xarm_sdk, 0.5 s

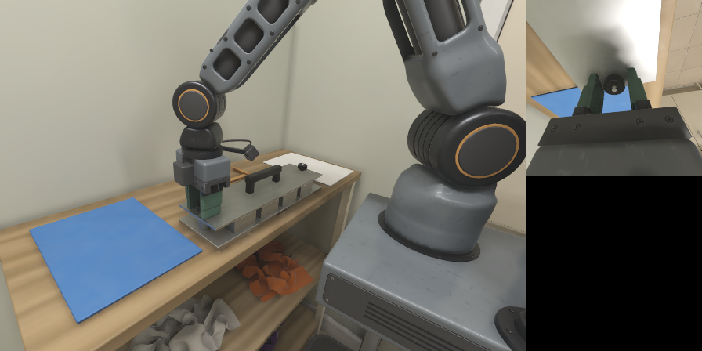R 419 197 924, 0 0 -100, -98 19 0, 37. Base. Camera 110 482 1164, 49 -78 -38, -83 -56 7
arm.set_servo_cartesian([418.7, 196.8, 923.6, 180.0, 0.0, -100.8])
arm.set_gripper_position(332)
base.move(0.0, 0.0, 0.0)

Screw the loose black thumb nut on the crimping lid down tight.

arm.set_servo_cartesian([418.7, 197.1, 922.4, 180.0, 0.0, -35.8])
